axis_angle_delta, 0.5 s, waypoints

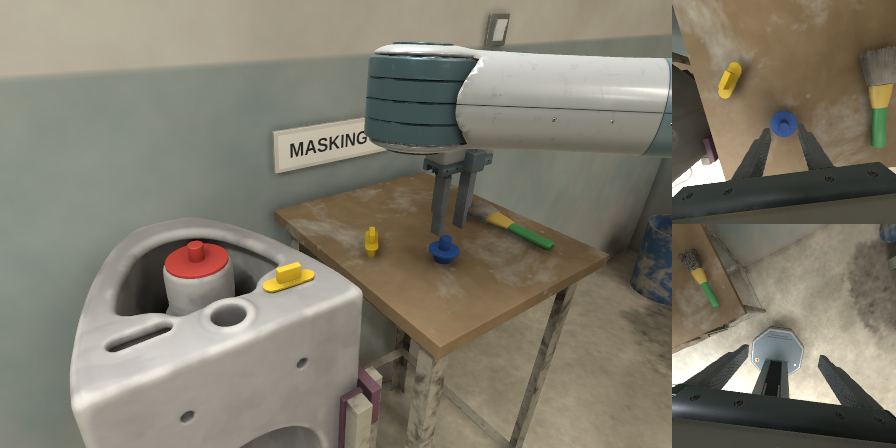R 362 -17 322, 0 0 -100, 0 -100 0, 128. L 387 519 81, 0 0 -100, 53 -85 0, 49. Base. Camera -358 769 476, 88 -4 -47, -3 -100 2

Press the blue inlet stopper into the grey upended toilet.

right position: 0.0 0.0 0.0
left position: 0.1 0.1 -4.1; rotation: -0.13 0.08 0.99 0.6
base: 0.0 0.0 0.0
